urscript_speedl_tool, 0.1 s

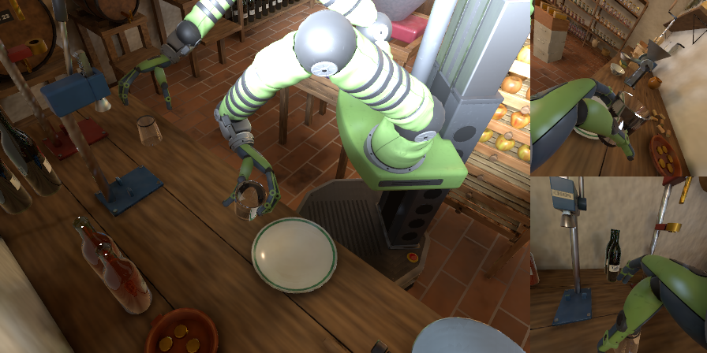R -368 636 892, -16 83 -54, -90 -35 -26, 113, tips 15 -23 142, 23 104 144, 6 105 144. L -56 657 508, -27 47 -84, -96 -8 27, 70, tips 15 3 145, 23 -83 144, 6 -81 144. Camera 810, -1 74 68, 100 1 0

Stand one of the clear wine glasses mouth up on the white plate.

speedl(in_tool([-0.058, 0.010, 0.018, 0.03, -0.51, -0.23]), a=5) # right
rq_move(10) # right
set_thumb([0.000, 0.000, 0.000]) # right
set_index([0.000, 0.000, 0.000]) # right
set_middle([0.000, 0.000, 0.000]) # right
speedl(in_tool([-0.044, -0.142, 0.116, 0.37, 0.25, 0.30]), a=5) # left
rq_move(137) # left
set_thumb([0.009, 0.005, 0.007]) # left
set_index([0.000, 0.000, 0.000]) # left
set_middle([-0.010, 0.000, 0.005]) # left
